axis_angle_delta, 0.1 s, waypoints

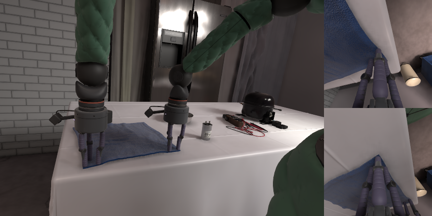R 531 150 16, 0 1 -100, -99 -12 0, 28. L 493 422 16, 0 0 -100, -99 -12 0, 27. Camera -34 449 295, 89 -39 -22, -38 -92 9

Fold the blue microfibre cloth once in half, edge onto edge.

right position: -0.1 0.0 -0.3; rotation: -0.97 0.05 0.25 0.4
left position: 0.0 0.1 -0.3; rotation: -0.27 0.88 -0.39 0.1
